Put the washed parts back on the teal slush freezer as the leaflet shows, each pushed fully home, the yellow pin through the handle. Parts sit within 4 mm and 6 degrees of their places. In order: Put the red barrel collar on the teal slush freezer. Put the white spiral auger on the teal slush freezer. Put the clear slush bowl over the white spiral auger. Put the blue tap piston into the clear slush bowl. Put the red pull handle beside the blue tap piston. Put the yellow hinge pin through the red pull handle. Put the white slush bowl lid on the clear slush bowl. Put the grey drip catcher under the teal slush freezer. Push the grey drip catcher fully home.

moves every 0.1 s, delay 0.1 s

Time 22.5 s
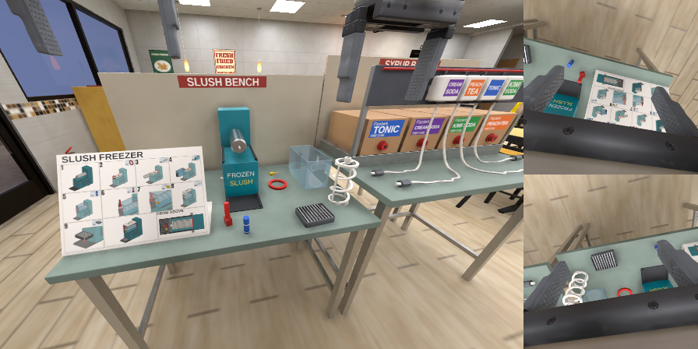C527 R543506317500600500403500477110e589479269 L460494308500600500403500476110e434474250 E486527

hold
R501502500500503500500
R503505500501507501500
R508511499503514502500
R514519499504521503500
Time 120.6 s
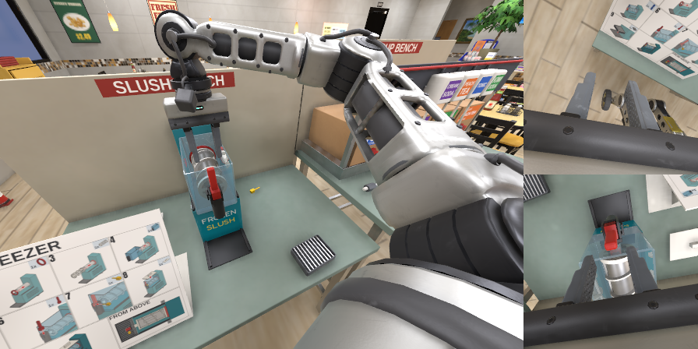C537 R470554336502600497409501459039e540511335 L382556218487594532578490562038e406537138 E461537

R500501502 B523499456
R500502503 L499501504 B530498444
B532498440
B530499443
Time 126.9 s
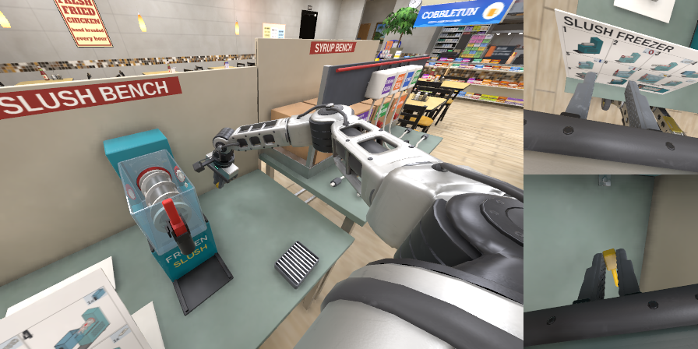C537 R459606377472594521424465555015e539536338 L382556218487594532578490562038e406537138 E461537

R499453500
R499469500
R500485500
hold
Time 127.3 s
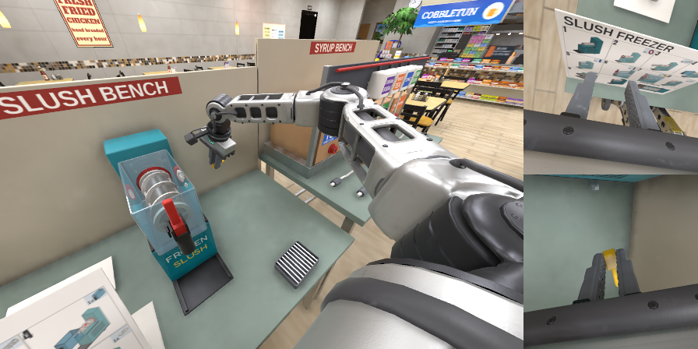C537 R459586377472594520424466555015e541528338 L382556218487594532578490562038e406537138 E461537

hold
hold
B499500497
B497500489
B494500476
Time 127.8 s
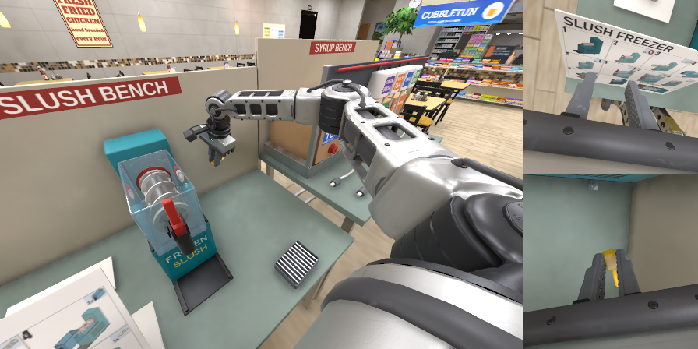C537 R459585377472594520424466555015e541528338 L382556218487594532578490562038e406537138 E461537

B490500463
R502500501 L501500501 B487501451
B485501441
L500500501 B484501434
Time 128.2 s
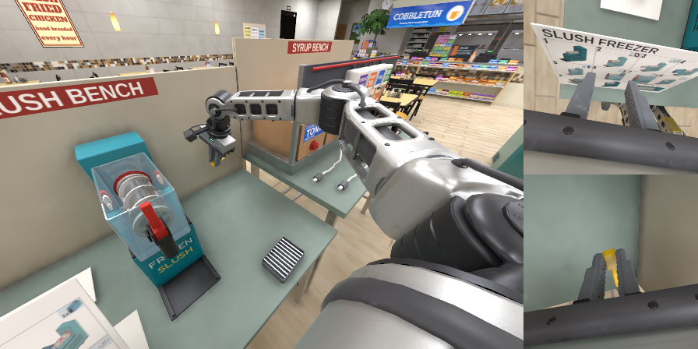C537 R460585377472594520424466555015e541528338 L382556218487594532578490562038e406537138 E461537

R501500500 B482501428
B481501425
R501499500500501500500 B481501423
B481501425
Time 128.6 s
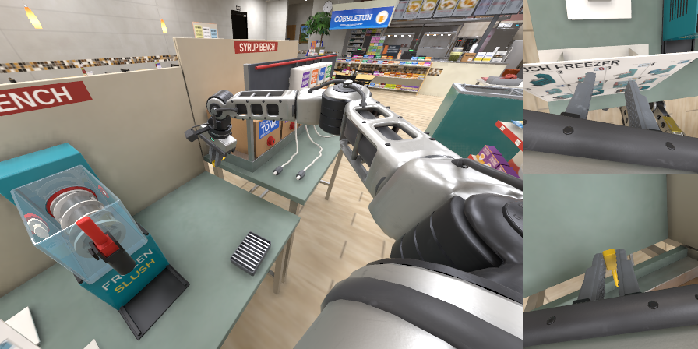C537 R460585377472594520424466555015e542528338 L382556218487594532578490562038e406537138 E461537

B482502428
B484502434
R499500499 B486501442
B488500452
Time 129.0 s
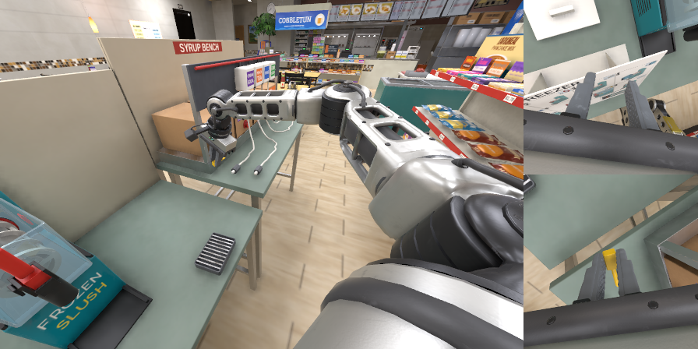C537 R460584377472594520424466556015e541528338 L382556218487594532577490562038e406537139 E461537

B490500463
R499500500 L500500499 B493500474
B497500487
R498500500 L499500499 B494500492
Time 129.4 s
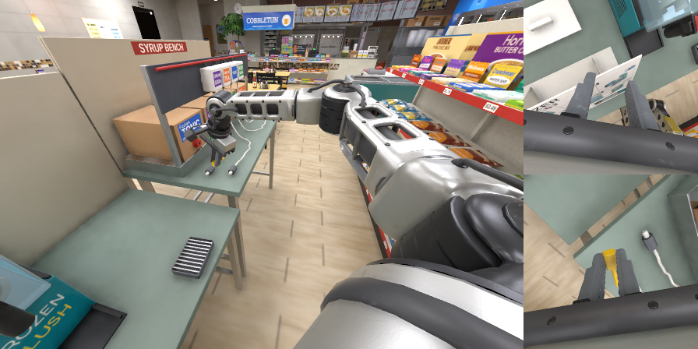C537 R460584377472594520424466556015e541528338 L382556218487594532577490562038e406537139 E461537

R498501500500499500500 B481500484
R501499499 B465501470
R504497498 B455502461
L502499499 B454502460
